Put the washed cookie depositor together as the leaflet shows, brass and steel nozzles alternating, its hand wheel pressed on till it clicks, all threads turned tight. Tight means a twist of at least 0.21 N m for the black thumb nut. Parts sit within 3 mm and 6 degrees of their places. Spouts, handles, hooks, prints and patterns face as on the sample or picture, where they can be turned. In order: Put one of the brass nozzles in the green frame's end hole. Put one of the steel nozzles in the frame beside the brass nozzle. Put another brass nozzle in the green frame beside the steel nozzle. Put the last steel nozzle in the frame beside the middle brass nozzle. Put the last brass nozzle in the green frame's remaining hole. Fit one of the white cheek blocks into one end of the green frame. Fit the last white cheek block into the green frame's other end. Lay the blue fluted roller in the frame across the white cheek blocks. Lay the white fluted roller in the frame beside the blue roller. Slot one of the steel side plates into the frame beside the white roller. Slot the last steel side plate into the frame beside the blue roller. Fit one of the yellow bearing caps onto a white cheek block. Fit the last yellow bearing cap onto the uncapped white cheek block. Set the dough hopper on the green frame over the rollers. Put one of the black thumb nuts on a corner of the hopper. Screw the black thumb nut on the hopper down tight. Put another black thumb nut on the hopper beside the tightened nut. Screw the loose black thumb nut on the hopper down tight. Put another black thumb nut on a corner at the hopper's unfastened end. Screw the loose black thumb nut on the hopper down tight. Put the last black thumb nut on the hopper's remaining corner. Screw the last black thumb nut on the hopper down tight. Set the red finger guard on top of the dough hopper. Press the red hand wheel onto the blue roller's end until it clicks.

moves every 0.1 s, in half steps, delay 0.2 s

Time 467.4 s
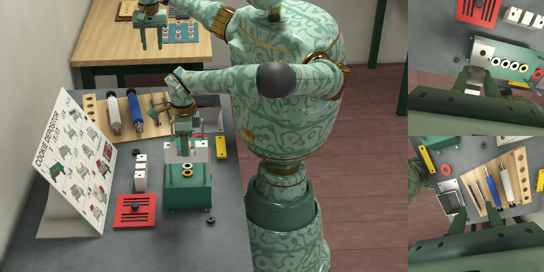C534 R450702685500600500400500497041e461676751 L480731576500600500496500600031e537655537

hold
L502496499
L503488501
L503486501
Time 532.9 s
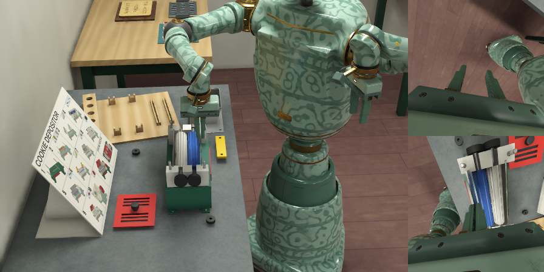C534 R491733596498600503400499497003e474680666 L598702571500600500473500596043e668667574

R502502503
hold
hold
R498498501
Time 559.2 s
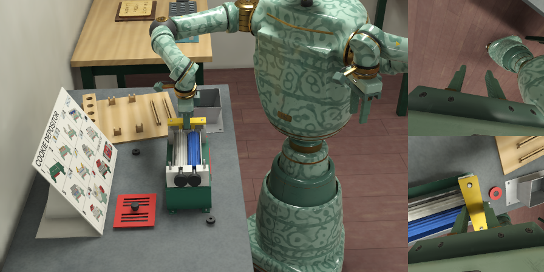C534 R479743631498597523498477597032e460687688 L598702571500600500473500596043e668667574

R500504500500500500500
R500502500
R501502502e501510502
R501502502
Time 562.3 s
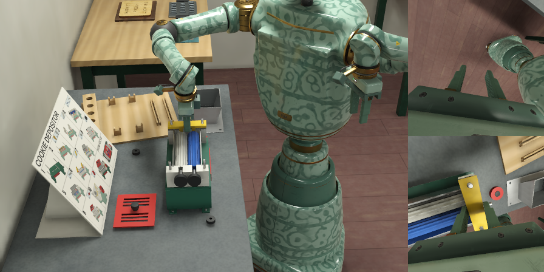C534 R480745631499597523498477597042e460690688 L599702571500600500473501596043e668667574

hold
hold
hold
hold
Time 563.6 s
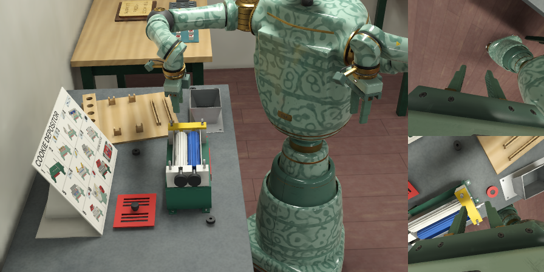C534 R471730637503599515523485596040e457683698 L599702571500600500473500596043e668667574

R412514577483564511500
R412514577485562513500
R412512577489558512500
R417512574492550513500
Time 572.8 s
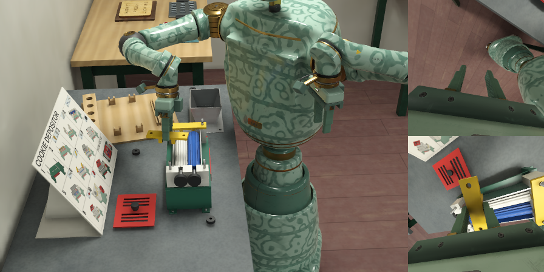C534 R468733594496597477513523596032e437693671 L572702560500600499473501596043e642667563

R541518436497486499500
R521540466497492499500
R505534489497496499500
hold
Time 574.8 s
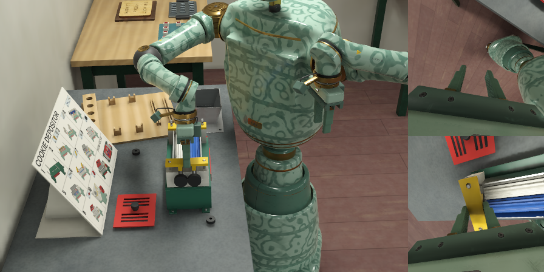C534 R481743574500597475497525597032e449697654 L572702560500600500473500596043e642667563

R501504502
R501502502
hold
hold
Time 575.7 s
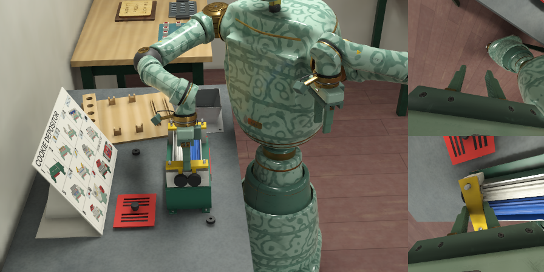C534 R481745575500597475497525597032e449699654 L572702560500600500473500596043e642667563

R502498499
R503498501
R502500503
hold
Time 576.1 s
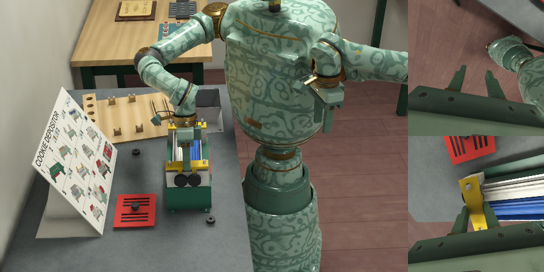C534 R481745574500597475497525597032e450699654 L572702560500600500473500596043e642667563

R499502503
R500502500
R500502500
hold
hold
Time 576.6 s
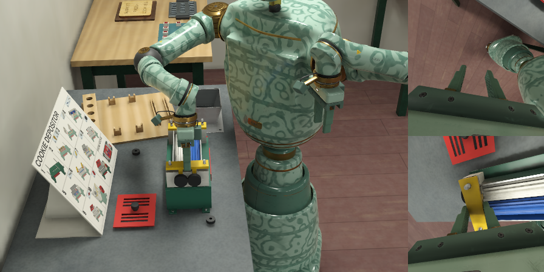C534 R481745574500597475497525597032e450699654 L572702560500600500473500596043e642667563

R500502500500500500510
R500502500500500500508
hold
R500500500
hold
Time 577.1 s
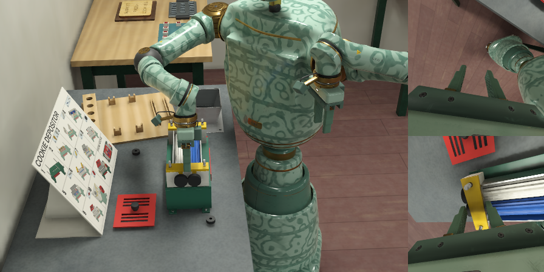C534 R481746574500597475497525597040e450699654 L572702560500600500473500596043e642667563

hold
R500472507
R500444514
R490426528501494502500
R481424547503488501500
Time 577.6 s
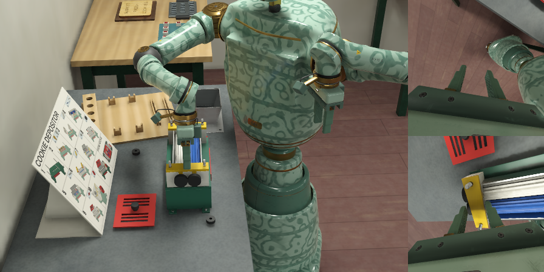C534 R481744575500597475497525597040e449698654 L572702560500600500473500596043e642667563

R468454577507482500500
R458490601507478500500
R452508615507476500500
R452514618510474500500
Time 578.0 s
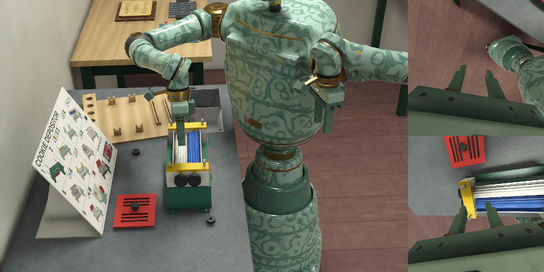C534 R477730585501597477489523597040e442689661 L572702560500600500473500596043e642667563

R452514615511472502500
R452514615511472502500
R451516616509472503500
R449516617509474503500
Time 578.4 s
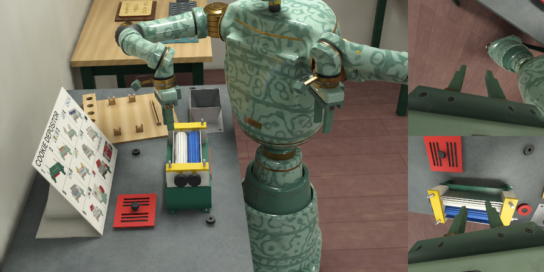C534 R466733612504599484468516593040e432689683 L572702560500600500473500596043e642667563

R451514616509476503500
R455516611508478502500
R465528584507484503500
R478538553504490502500
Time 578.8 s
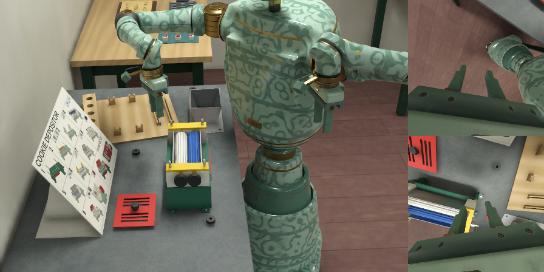C534 R455736637504599491451510586040e428688708 L572702560500600500473500596043e642667563

R489528527
hold
hold
hold
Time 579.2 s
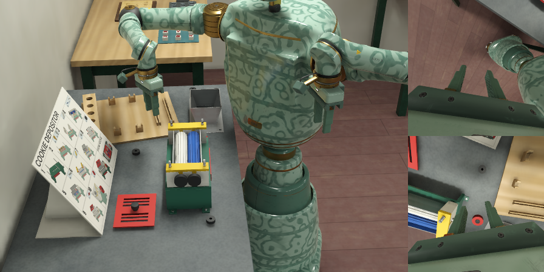C534 R450742647504600493445508583040e430689721 L572702560500600500473500596043e642667563

B500501497
B499505490
B499511479
B499518467
B499523456
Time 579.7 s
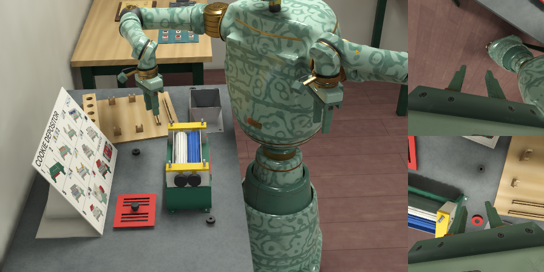C534 R450742648504600493446508584040e431689722 L571702560500600500474501597043e641667562

B498528447
B498532439
B498535432
B499538427
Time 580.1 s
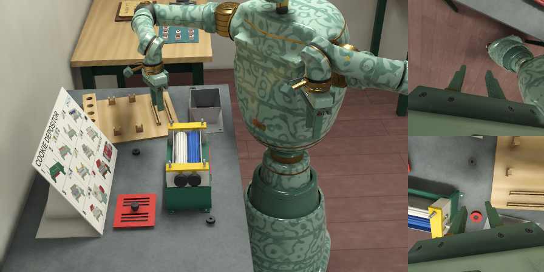C534 R454742654503600493455508589040e445689732 L565702554500600500484500599043e633667547

B499540424
B499541422
B498540422
B498539424
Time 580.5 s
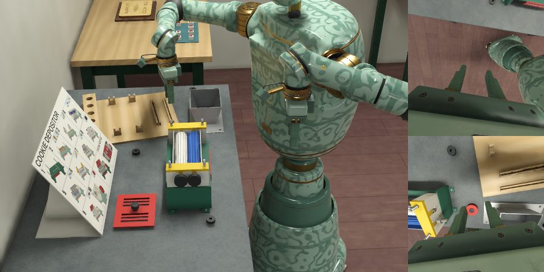C534 R465742668501600492478508597040e472689745 L549702544500600499508500600043e615667523

B499538428
B499535433
B498531440
B498527448
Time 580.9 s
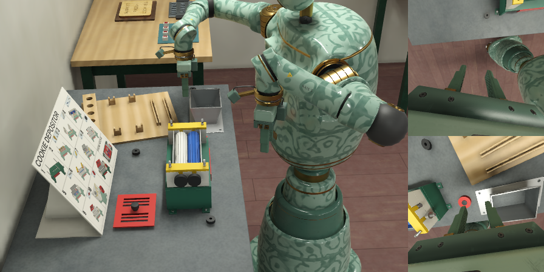C534 R478742679499600492501508600040e503689752 L532702539500600499530501595043e591667503

B499522457
B499517468
B499511479
B499505490
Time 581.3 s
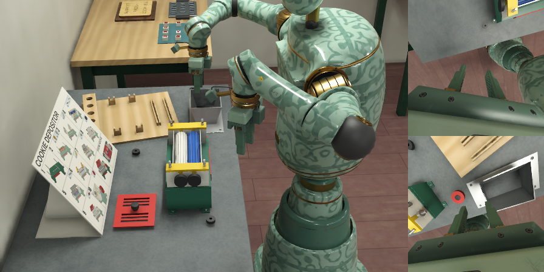C534 R488742684498600492515508598040e525689753 L520702538500600500544500590043e572667493

hold
hold
hold
hold
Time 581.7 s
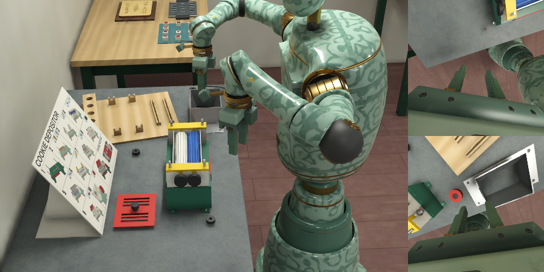C534 R492742685498600492521508597040e530689752 L516702538500600500549500587043e567667491

hold
hold
R503504532500496500492
R505510567503492501500
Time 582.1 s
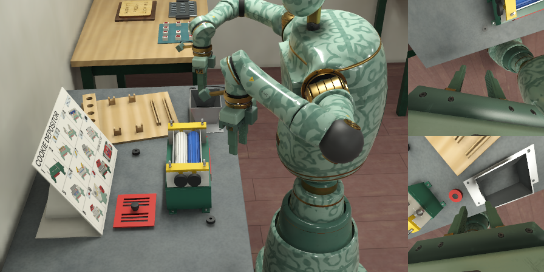C534 R491742685498600492521508598040e530689752 L516702538500600500549500587043e567667491

R507514599504486499500
R508516618506478498500
R507522624509476499500
R506528615510478500500
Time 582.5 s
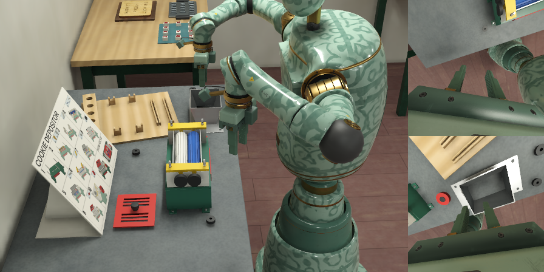C534 R492744701499600494513506599032e540688758 L516702538500600500549500587043e567667491

R505542579507484500500
R504550541504490499500
R500534514
R499512503
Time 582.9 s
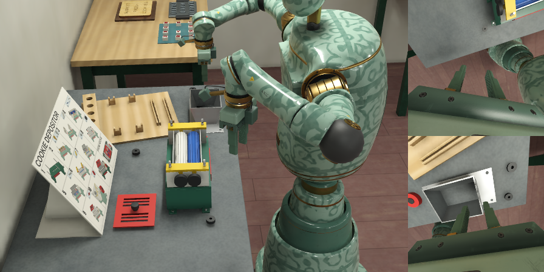C534 R493752722500600499498501600032e553688763 L516702538500600500549500587043e567667491

hold
hold
R499522498
R497548499
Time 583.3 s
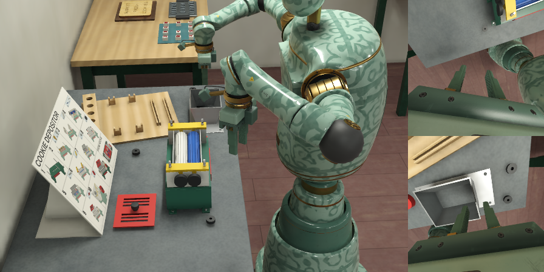C534 R493755723500600500497500600032e554689763 L516702538500600500549500587043e567667491

R500558500
R501556502
R500544500
R500530500
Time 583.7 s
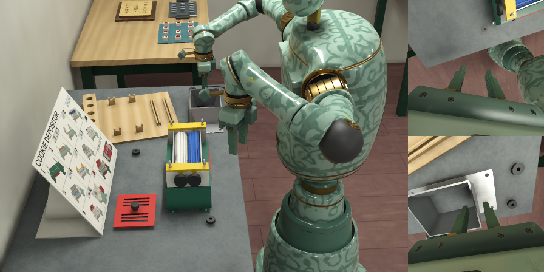C534 R493765723500600500497500600032e552691762 L516702538500600500549500587043e567667491

R501514502
hold
R502498499
hold
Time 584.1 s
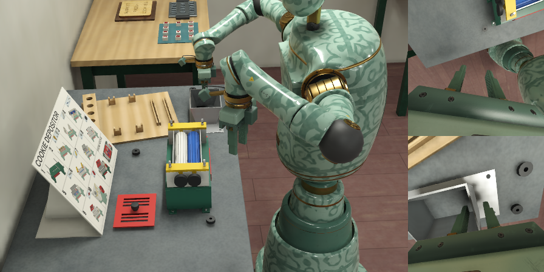C534 R493771723500600500497500600032e551693762 L516702538500600500549500587043e567667491

R500500500500498500468
hold
hold
hold
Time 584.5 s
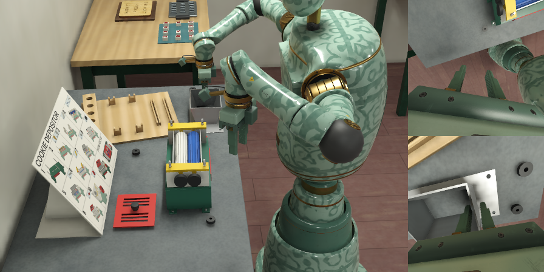C534 R493771723500600500496500600005e551693762 L516702538500600500549500587043e567667491

R502494499
R501466497
R499432491
R498408479
R497392463
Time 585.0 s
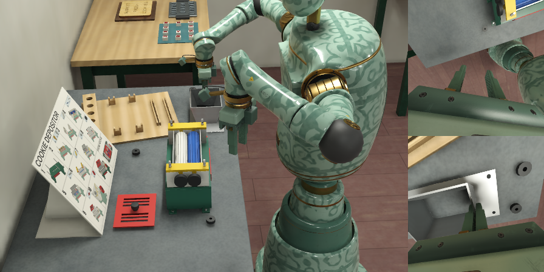C534 R493769723500600501496499600003e551692762 L516702538500600499549500587043e567667491

R496390447e478472496
R494396438e463474489
R493400432e453476484
R495404428
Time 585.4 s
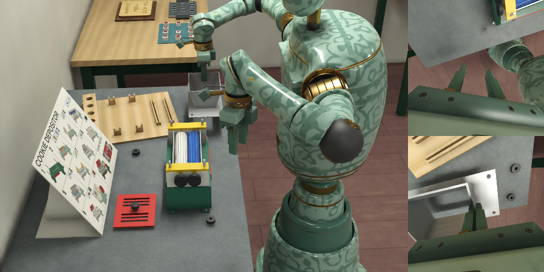C534 R492748716500600501496499600003e549688761 L516702538500600499549501587043e567667491

R493408425
R492414418
R491426409
R491438402
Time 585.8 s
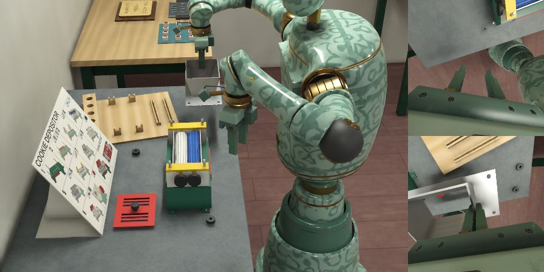C534 R491727701500600501497499600003e537682756 L516702538500600499549501587043e567667491

R491456395
R491472387
R490486386
R490496386
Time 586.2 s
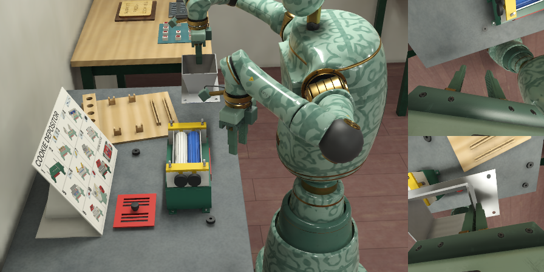C534 R489714680500600501497499600003e520675744 L516702538500600499549501587043e567667491

R489502384
R490506383
R490510383
R490514386
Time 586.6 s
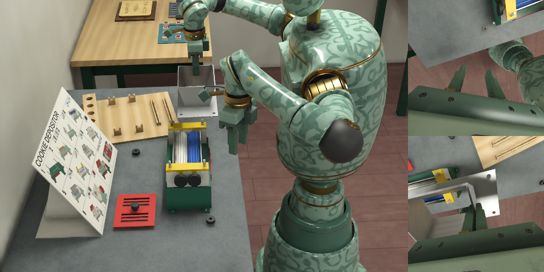C534 R487713655500600502497498600003e505674723 L516702538500600499549501587043e567667491

R489520389
R489528396
R493542430
R496552466497500499500
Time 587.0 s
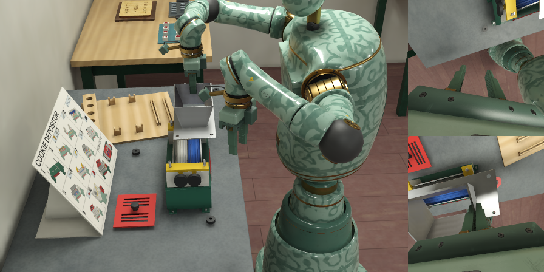C534 R485716630500600502497498600003e497674700 L516702538500600499549501587043e567667491

R497534492
R498510501
hold
hold
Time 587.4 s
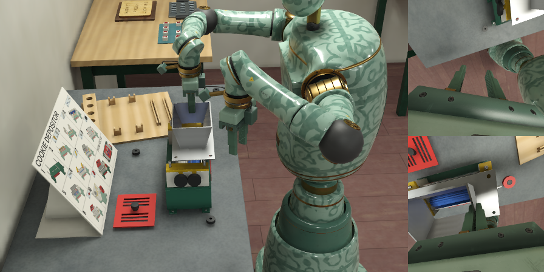C534 R484725620500600502497498600003e495680691 L516702538500600499549500587043e567667491

R491502501496500501500
R484506501
R481506501496500501500
R483504500496500501500
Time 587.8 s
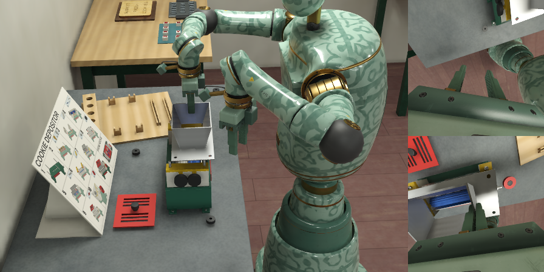C534 R484726620500600501497499600003e495680691 L516702538500600500549500587043e567667491

hold
R498496501
hold
hold
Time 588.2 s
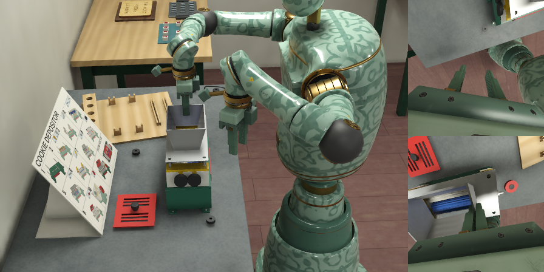C534 R480728620500600499497501600003e495682692 L516702538500600500549500587043e567667491

hold
hold
hold
R502496499
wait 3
R503502501
R503508501
R502510499
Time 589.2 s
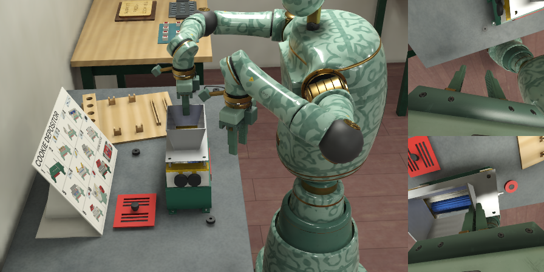C534 R480727620500600499497501600003e495681692 L516702538500600500549500587043e567667491

R502506499
R502502499
hold
hold
